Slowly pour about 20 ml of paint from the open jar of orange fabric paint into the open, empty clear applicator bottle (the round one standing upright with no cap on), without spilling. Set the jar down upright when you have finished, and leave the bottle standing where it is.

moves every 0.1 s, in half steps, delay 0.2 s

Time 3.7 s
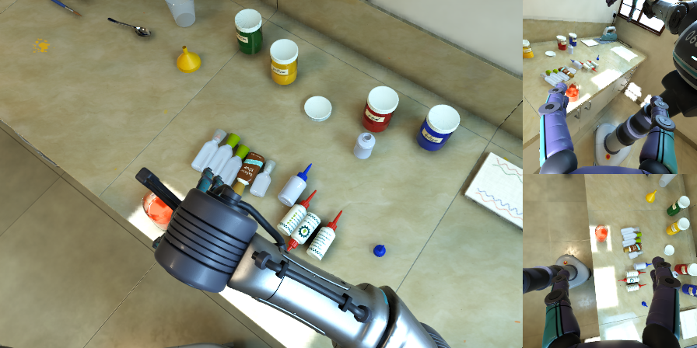C565 R475616298470584544562482576083t500450596i508549597m492549597e531603253 L391627300594533493500481402083t500550596i508451597m492451597e340577262

hold
R500502500 L500502500
R500510500e500510500 L500510500e500510500
R500522500e500522500 L500522500e500522500
R500532500e500534500 L500532500e501532498
R500540500e500542500 L500540500e500540500
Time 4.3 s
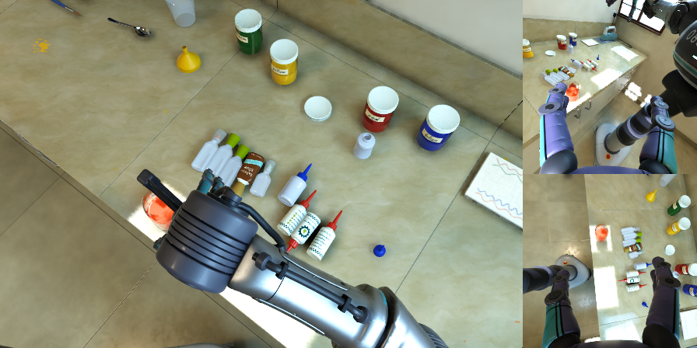C565 R475617298470584544562482576083t500450596i508549597m492549597e531604253 L391628300594533494500481402083t500550596i508451597m492451597e340578262

R501548498e501546498 L501548498e499546502
R501550498e501548498 L500550500e499546502
R500548500e500546500 L500546500e499546502
R500542500e500542500 L500542500e500542500
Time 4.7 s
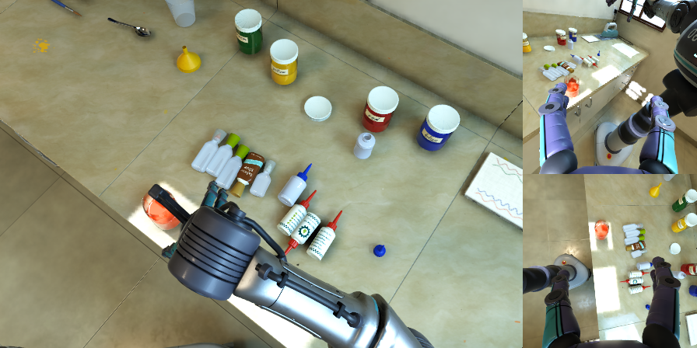C565 R476627298470584544562482576083t500450596i508549597m492549597e531613252 L391638300594533493500481402083t500550596i508451597m492451597e340586262

R498540499e500540500 L498542499e500542500
R498542499e500542500 L500542500e500542500
R500538500e500540500 L500538500e500540500
R500536500e500538500 L500536500e501538498
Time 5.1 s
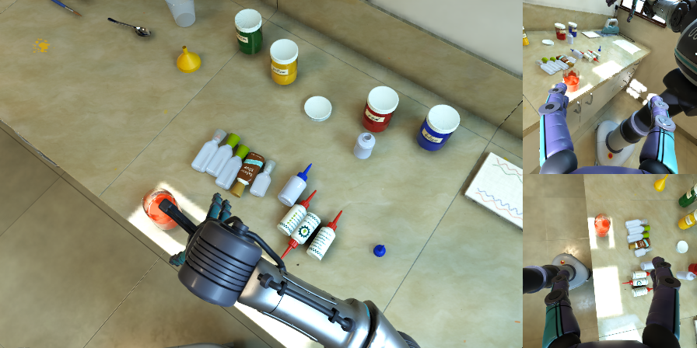C565 R475637298470584544562482576083t500450596i508549597m492549597e531622252 L391648300594533493500481402083t500550596i508451597m492451597e340596263

R500542500e500542500 L501542498e500542500
R500542500e500544500 L501542498e500542500
R500540500e500542500 L500540500e500540500
R501540498e500540500 L500540500e500540500
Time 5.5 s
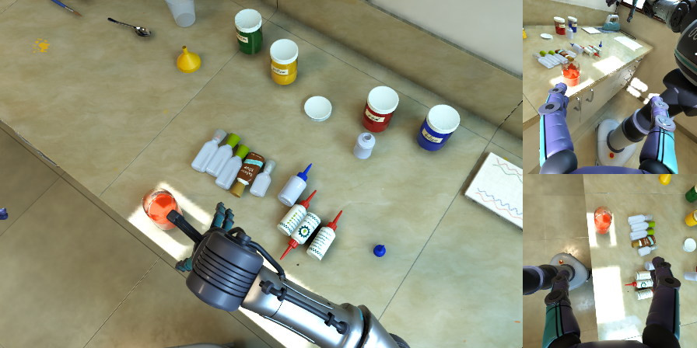C565 R475646298470584544562482576083t500450596i508549597m492549597e531631252 L391657300594533493500481402083t500550596i508451597m492451597e340605263

R501540498e500540500 L500540500e500540500
R500538500e500540500 L500538500e498540499
R500536500e500536500 L498536499e499538497
R500540500e500540500 L498540499e500540500
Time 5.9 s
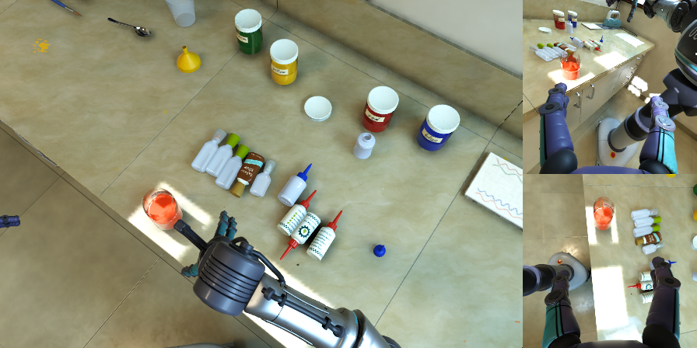C565 R476655298470584544562482576083t500450596i508549597m492549597e531641252 L391666300594533493500481402083t500550596i508451597m492451597e340614263

R498540499e499540502 L500538500e500540500
R500538500e500538500 L500538500e500538500
R500534500e500536500 L500534500e501536498
R500524500e499530502 L501526498e500532496
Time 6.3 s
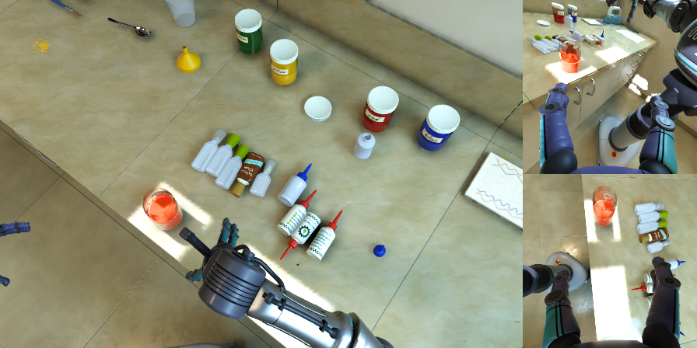C565 R475663298470584545562482576083t500450596i508549597m492549597e531649252 L391674300594533493500481402083t500550596i508451597m492451597e340623262

R500514500e499518502 L501514498e500520496
hold
hold
R494504506501500503500
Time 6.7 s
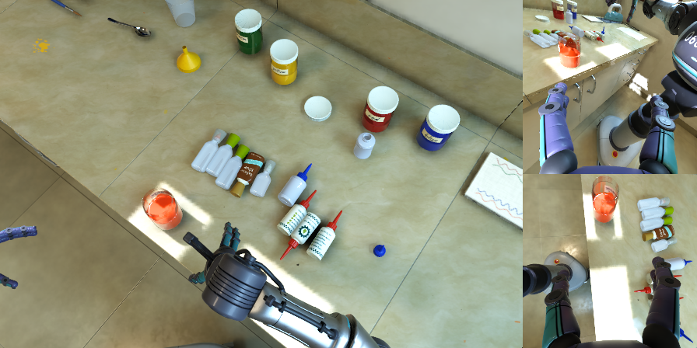C565 R475668298470584544562482576083t500450596i508549597m492549597e531655253 L391679300594533493500481402083t500550596i508451597m492451597e340629262

R489508514503500507500
R482512526506498513500
R474516536507498519500
R464520544510498525500
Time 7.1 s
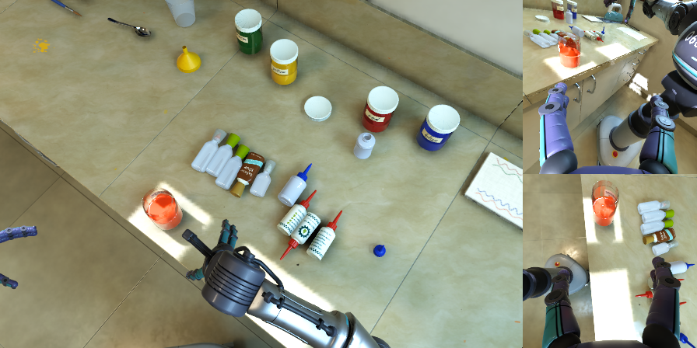C565 R474669300467583546563483576083t500450596i508549597m492549597e531655253 L391679300594533493500481402083t500550596i508451597m492451597e340629262

R455524550512498531500
R454528552514498532500
R455530547514496532500
R459534541512496531500
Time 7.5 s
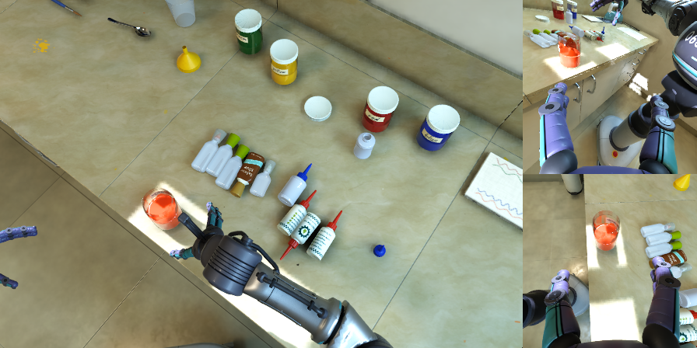C565 R465673310451571551564490576083t500450596i508549597m492549597e531653255 L391679300594533493500481402083t500550596i508451597m492451597e340629262

R463536534511498528500
R467534527510498522500 L500500500
R474530519507498519500
R483522513504498512500
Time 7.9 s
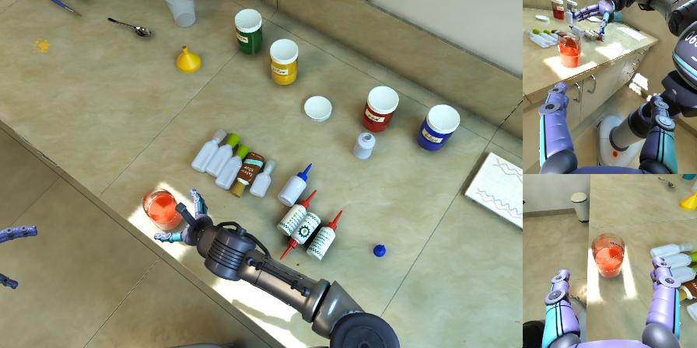C565 R457680318438556555564496577083t500450596i508549597m492549597e528650262 L391679300594533493500481402083t500550596i508451597m492451597e340629262

R490514508503500507500
R495506504502500504500
hold
R500500500
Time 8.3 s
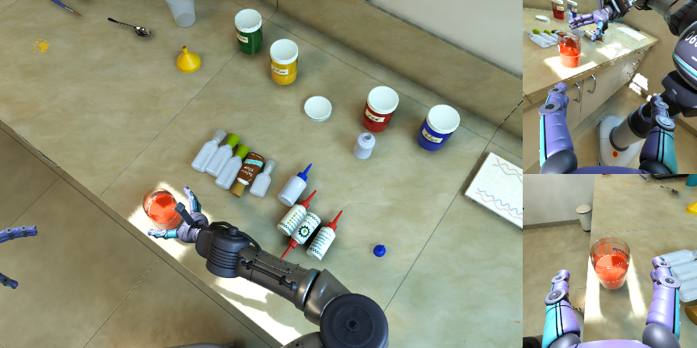C565 R453685321432547556563500577083t500450596i508549597m492549597e526650267 L391679300594533493500481402083t500550596i508451597m492451597e340629262

hold
hold
R496510502
R491522506
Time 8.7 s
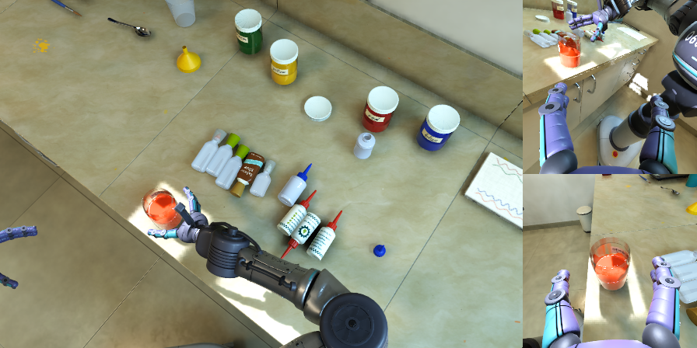C565 R453685321432547556563500578083t500450596i508549597m492549597e526650267 L391679300594533493500481402083t500550596i508451597m492451597e340629262

R482538515
R473550521t500502500i500498500m500498500
R468548525t500505500i500495500m500495500e476544539 Le500500500
R468538525e475544534
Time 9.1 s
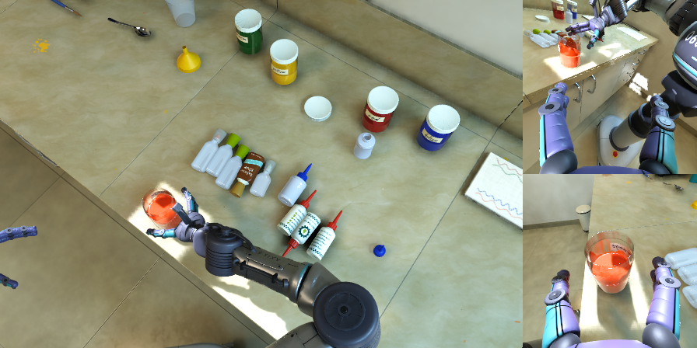C565 R450691324432547556563500578083t500450596i508549597m492549597e524652271 L391679300594533493500481402083t500550596i508451597m492451597e340629262

R477526519t500504500i500496500m500496500
R484516511t500504500i500496500m500496500
R491508506t500504500i500496500m500496500
Ri500496500m500496500
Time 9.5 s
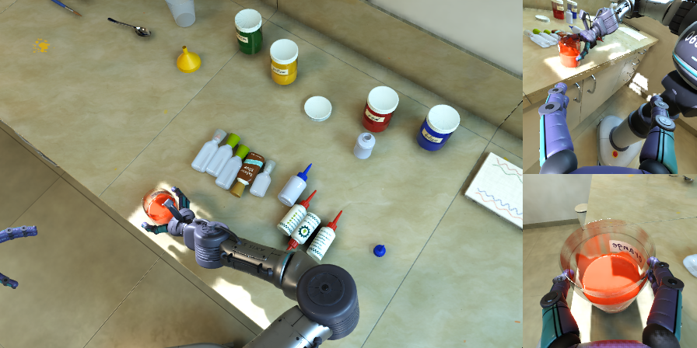C565 R444699328432547556563500578077t500456596i508543597m492543597e519660278 L391679300594533493500481402083t500550596i508451597m492451597e340629262

Rt500503500i500496500m500496500
Ri500496500m500496500
Rt500503500i500496500m500496500
Rt500503500i500496500m500496500
Rt500503500i500496500m500496500
Rt500503500i500496500m500496500
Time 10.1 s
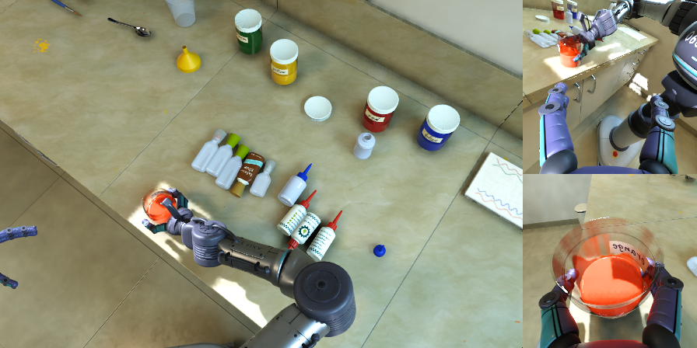C565 R443700329432547556563500577065t500461596i508537597m492537597e518661279 L391679300594533493500481402083t500550596i508451597m492451597e340629262

Rt500503500i500496500m500501500
Rt500503500i500496500
Rt500499500i500496500
Rt500499500i500500499
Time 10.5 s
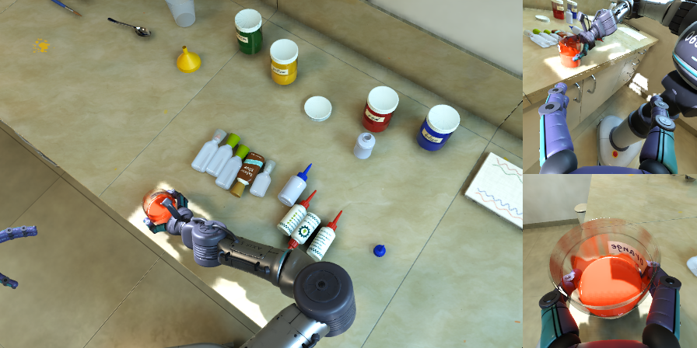C565 R443699329432547556563500578058t500464596i508532597m492536597e518661279 L391679300594533493500481402083t500550596i508451597m492451597e340629262

Rt500518499i500487499m500486500
Rt500536490i500473494m500471496
Rt500545480i500463488m500463490
Rt500541481i500463487m500463489
Ri500461485m500461487
hold
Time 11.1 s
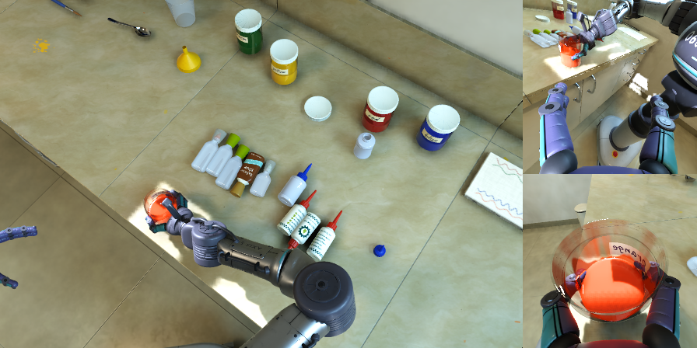C565 R443700329432547556563500578050t500471596i508530597m492533597e518661279 L391679300594533493500481402083t500550596i508451597m492451597e340629262

R500496500
R501488498
R503476499
R512454503500502500500e512476488
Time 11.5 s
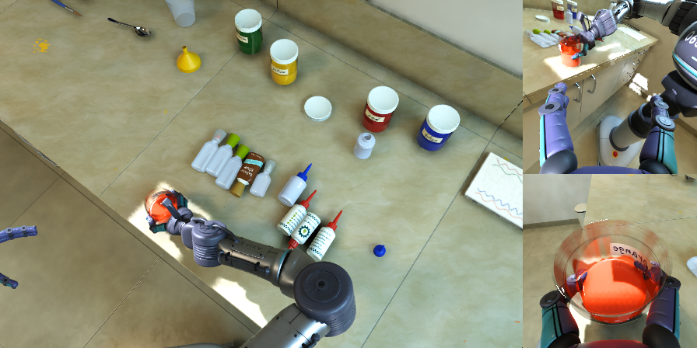C565 R443699329432547556563500577049t500471595i508530596m492533597e518661279 L391679300594533493500481402083t500550596i508451597m492451597e340629262

R525438506498504499500e517466480 Le498500499
R543434510497512493500e519456472
R560436513495522490500e517456468
R572448516494528487500
